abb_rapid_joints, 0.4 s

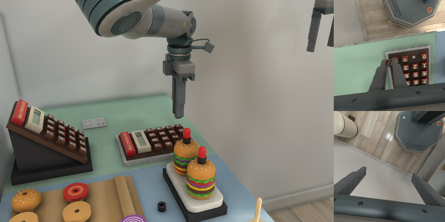R joints 97 -24 144 144 -48 -57 -130, 317 -307 201, 0 0 -100, 0 100 0, 128. L joints 32 55 -72 119 -133 79 -45, 398 298 68, 1 0 -100, -95 31 0, 17. Torso joints 945. Base. Camera -257 807 460, 74 -52 -43, -58 -81 0
T_ROB_R: MoveAbsJ [96.8,-23.5,144.0,144.1,-47.7,-57.2,-130.5], vmax, fine, tool0;
T_ROB_R: g_MoveTo 128.0;
T_ROB_L: MoveAbsJ [32.2,55.3,-71.8,118.9,-133.1,78.5,-45.3], vmax, fine, tool0;
T_ROB_L: g_MoveTo 16.7;
Set_torso [944.7];
Set_base [0.0,0.0,0.0];

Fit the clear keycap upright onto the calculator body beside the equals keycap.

T_ROB_L: MoveAbsJ [35.6,60.2,-81.1,123.2,-134.5,73.6,-85.1], vmax, fine, tool0;
T_ROB_L: g_MoveTo 0.0;
Set_base [-0.1,0.0,0.0];
